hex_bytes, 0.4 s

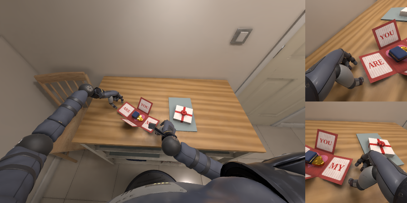R 39 608 280, -40 87 27, 55 0 83, 26, tips 15 18 124, 15 75 125, 6 44 75, -10 40 66, -22 39 59. L -230 608 458, 27 95 -18, -55 0 -83, 27, tips 15 -18 124, 15 -76 125, 6 -44 74, -10 -40 66, -21 -39 60. Base. Head -12 52. Camera 636, 0 78 62, 100 0 0

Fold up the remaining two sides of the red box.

7DA80D8898128927FEAE78007E47FE80081E7FE8008008008008008008008008007D97FD88580D8997F1AD67FF8228008017DD803800800800800800800800800800800800800800800
